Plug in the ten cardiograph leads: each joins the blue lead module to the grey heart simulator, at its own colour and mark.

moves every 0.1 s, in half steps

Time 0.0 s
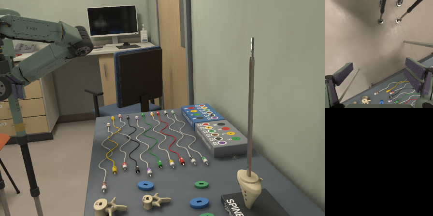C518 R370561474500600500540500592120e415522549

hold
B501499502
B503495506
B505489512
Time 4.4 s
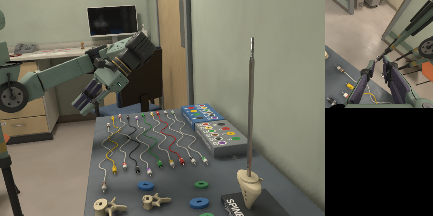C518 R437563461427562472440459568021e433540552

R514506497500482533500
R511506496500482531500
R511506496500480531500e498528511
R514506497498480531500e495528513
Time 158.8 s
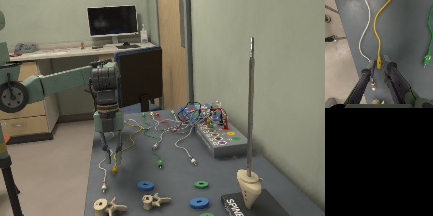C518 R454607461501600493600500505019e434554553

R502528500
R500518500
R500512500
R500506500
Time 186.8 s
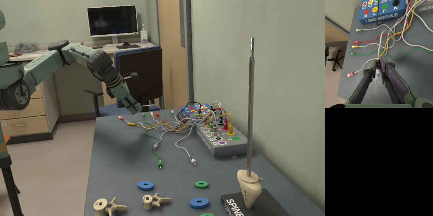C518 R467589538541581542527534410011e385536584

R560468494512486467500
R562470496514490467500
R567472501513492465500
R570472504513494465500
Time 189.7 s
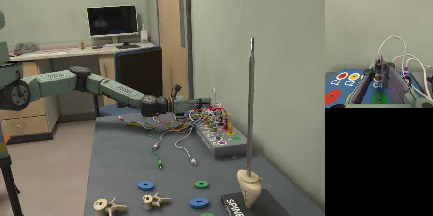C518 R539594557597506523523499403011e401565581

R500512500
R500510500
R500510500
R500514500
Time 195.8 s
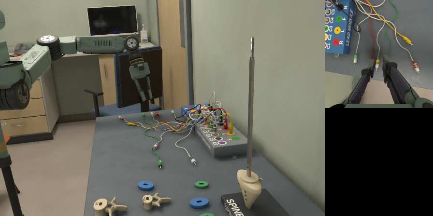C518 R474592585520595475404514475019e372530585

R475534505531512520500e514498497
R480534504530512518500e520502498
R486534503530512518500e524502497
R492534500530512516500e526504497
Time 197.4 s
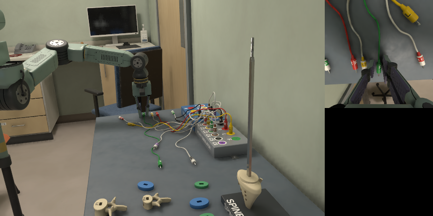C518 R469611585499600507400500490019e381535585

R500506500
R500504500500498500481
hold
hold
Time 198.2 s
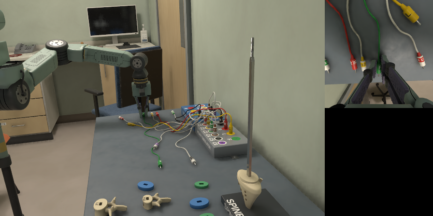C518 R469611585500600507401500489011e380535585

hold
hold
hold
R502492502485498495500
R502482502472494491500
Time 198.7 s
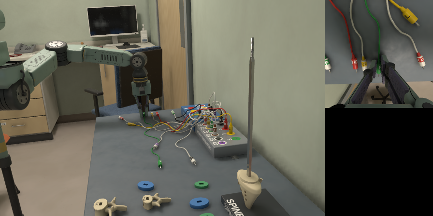C518 R469610585502600500401502488011e379536586

R502474502465492489500
R504468499465492489500
R505466497467492488500
R507466496467492486500
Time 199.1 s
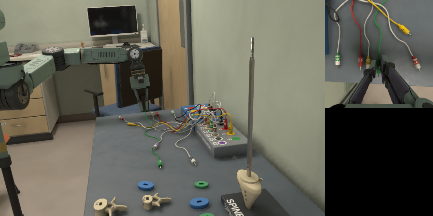C518 R470603585511596475402506481011e374542588

R511466494467492486500
R515464493467492486500
R518460490468492484500
R520458488468492484500
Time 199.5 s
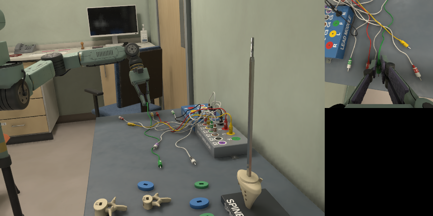C518 R474595583524585453404512473011e372549589

R522456485468490482500
R525456483468490482500
R531456482470490482500
R536454478472488481500
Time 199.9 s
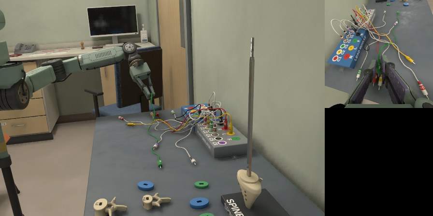C518 R480585579538568438409517462011e371556590

R540454474472486481500
R546452473472482481500
R551456469474480483500e494524499
R555458467476478482500e498520500
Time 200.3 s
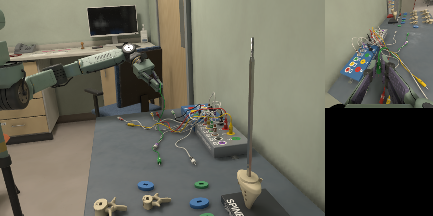C518 R490575573555549432417519447011e371561590

R556466466476474484500
R556476466479472488500
R556482466480470490500
R555488469478470492500
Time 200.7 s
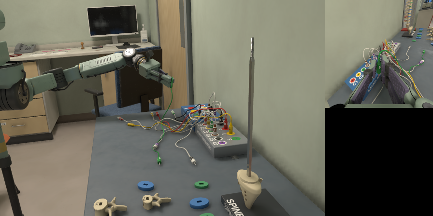C518 R503569565572534439432515429011e371566590

R550498474478470494500
R546506475479470496500
R540510478479470496500
R536514478478470494500
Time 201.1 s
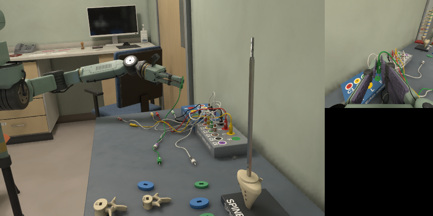C518 R512570560585522451449504414011e371568590

R533520481476472493500
R531526484476472493500
R530530486480472492500
R525530485482472489500
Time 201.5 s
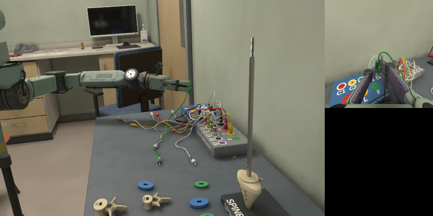C518 R519576556594509468468491406011e372568590

R522534485485470489500
R518538488490468490500
R515536491496466493500
R513534493505464495500
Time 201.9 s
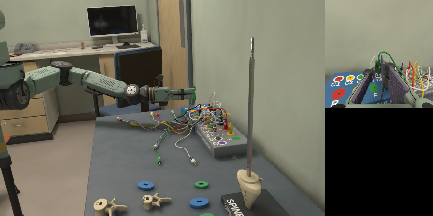C518 R523583554600500491491487401011e379559589

R509532496510464500500
R507532496511464506500
R508528498512464510500
R505524497513468512500
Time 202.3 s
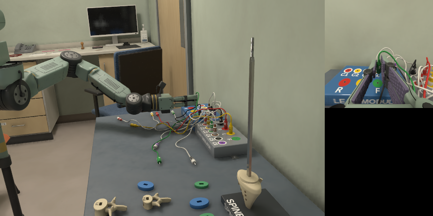C518 R525590553598504517517495402011e392549584

R504514497508480509500
hold
R500500500
hold
hold
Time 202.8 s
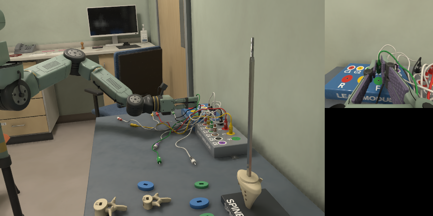C518 R525591553597506523523498403011e397546582

hold
R502502500
R502506500
R502510500
R502512500
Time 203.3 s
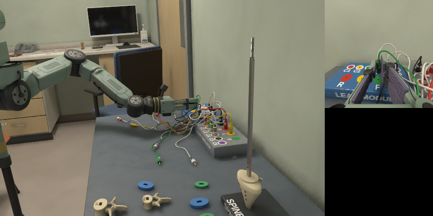C518 R525593553597506523523498403011e398547582

R500512500
R500512500
R500512500
R500512498
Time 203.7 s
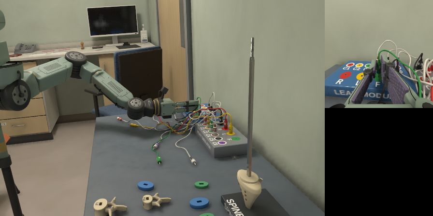C518 R525595553597506523523498403011e398549582

R500512500
R500510500
R500514500
R502516500
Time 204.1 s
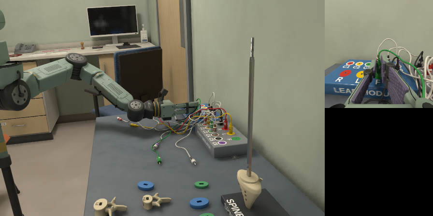C518 R525597553597505523523498403011e398551582

R502518500500500502500
R500518500
R500522500
R500526500
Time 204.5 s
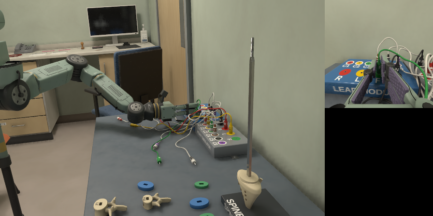C518 R525598553597504523523499403011e399553582

R500528500
R500526500
R500530500
hold
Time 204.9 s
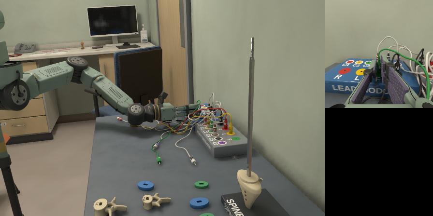C518 R525599553597502523523499403011e399555582

R502504500498500502500
R502504500499500504500
hold
hold
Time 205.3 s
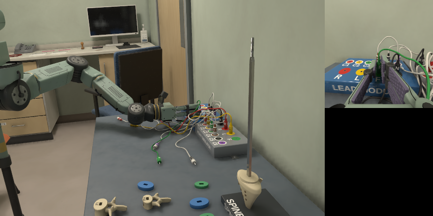C518 R525599553597504523523499403011e399554582

hold
hold
R500500500499500504500
R500496500
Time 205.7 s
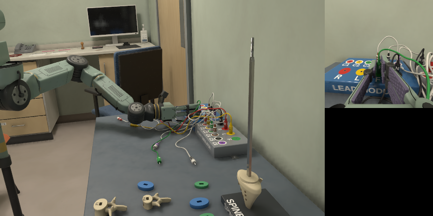C518 R525599553597505523523499403011e399554582

hold
hold
hold
R500498500500500500510
R500498500500500500508
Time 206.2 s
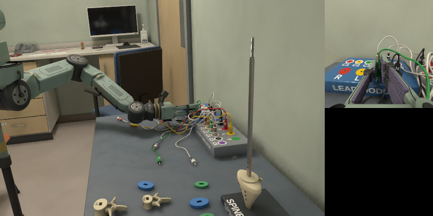C518 R525598553597506523523499403012e399553582

hold
hold
R498502498
R485500497
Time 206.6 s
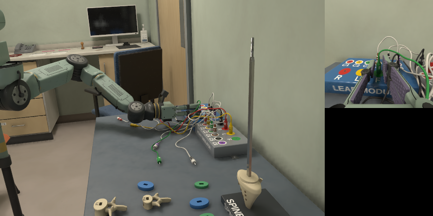C518 R525598553597506523523499403019e399553582

R473496495500502502500
R477484496507514503500
R488474500513526505500
R493470504516532509500
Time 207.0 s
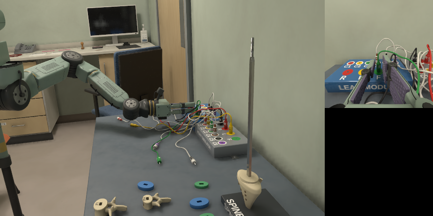C518 R521595552599507514514504401019e392547584

R493470505517532513500
R493472507517530515500
R493472507517530515500
R494474509518528517500
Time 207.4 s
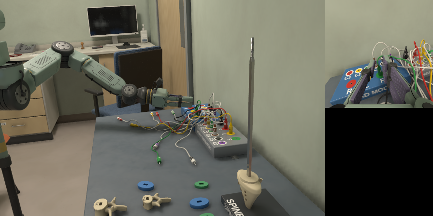C518 R519589553598517493490517402019e384537585

R494476511518526519500
R494478511520526518500
R495478513520524520500
R493480516522522520500
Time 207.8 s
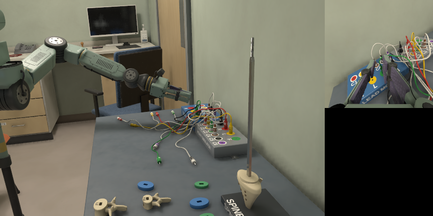C518 R518584556592533478468528409019e379531584

R495480513522522520500
R493482516522522520500
R493482518522522520500
R492484520522520520500
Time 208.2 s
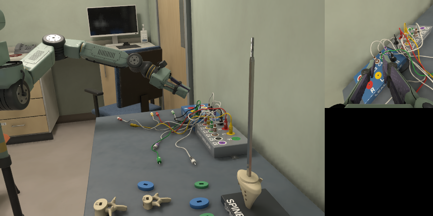C518 R517580560581551471449537422019e379529584

R492486520522520520500
R491488524522522520500
R487490529522522520500
R486494531518520521500e526508497
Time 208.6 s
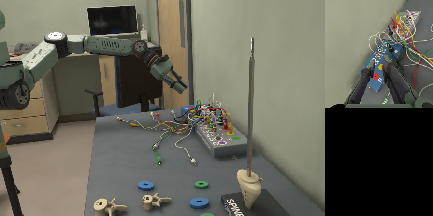C518 R514577565568567469432540438019e383527582

R485498536517520525500e534512495
R482506540518520527500
R480510541518520527500
R480516541518516529500
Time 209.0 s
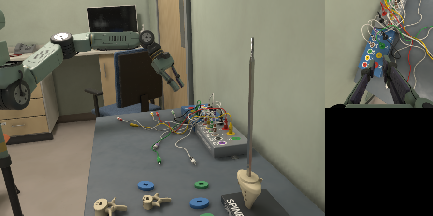C518 R510578574549582470417533455019e391528580

R481522538518514529500
R484528534520512529500
R484532532522512530500
R487534525524512528500
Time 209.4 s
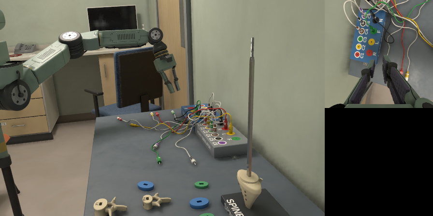C518 R506583582527594479407519467019e402527575

R488538521525512526500
R491542516527512525500
R494542511527512523500
R497542507527512521500
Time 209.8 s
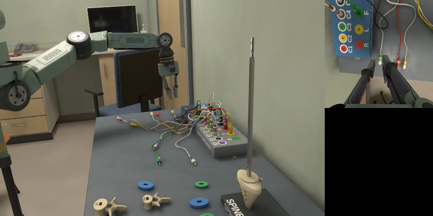C518 R504592585507600496402506479019e411528569

R499538504524510518500
R500524500515506511500
hold
hold
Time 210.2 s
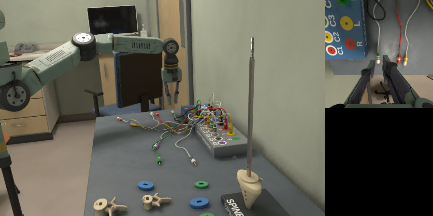C518 R504597586499600507401500484019e416529566

hold
R502522502
R503542504
R503552504
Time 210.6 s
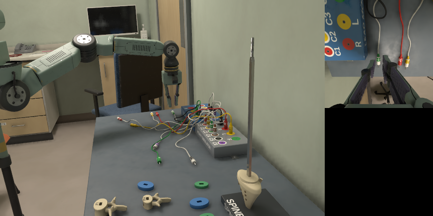C518 R504602586499600507401500484019e416531566

R502546502
R502538500500498500500
R500530500
R500520500
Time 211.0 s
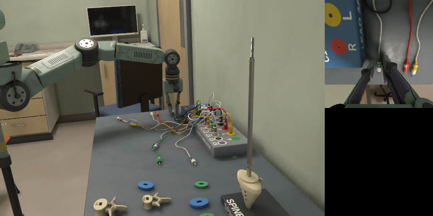C518 R505610586499600507401500483019e417535567

R500512500
hold
hold
R500504500500500500481
hold
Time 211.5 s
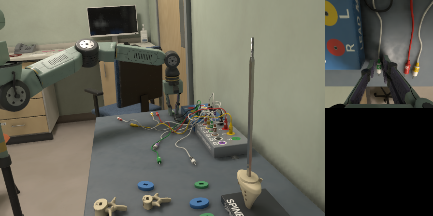C518 R504611586499600507401500483019e417536567

hold
hold
hold
hold
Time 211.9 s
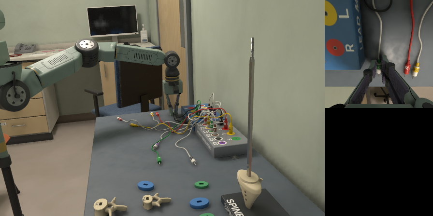C518 R504611586498600506401500483011e417536567

hold
hold
hold
hold
R498484500490496490500
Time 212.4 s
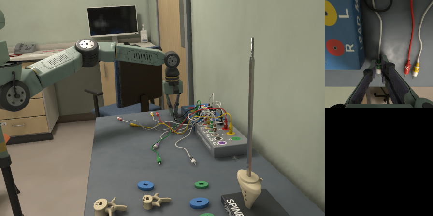C518 R504611586499600507401500483011e417536567

R495464503478490482500
R489446504473486479500
R488440500473486477500e441476530
R491438498475488476500e440480528
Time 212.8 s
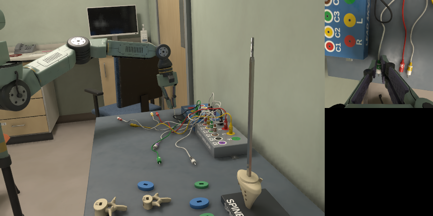C518 R503601587514598490404511473011e406532574

R497436495475488476500e444490525
R504438491476488474500e447494523
R510442488476486474500e453496520
R519446484478486474500
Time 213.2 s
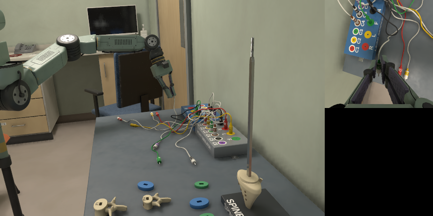C518 R503588585534591475411523461011e394530579

R527452480480484473500
R534462477480484473500
R540468476480482473500
R544476475483480475500
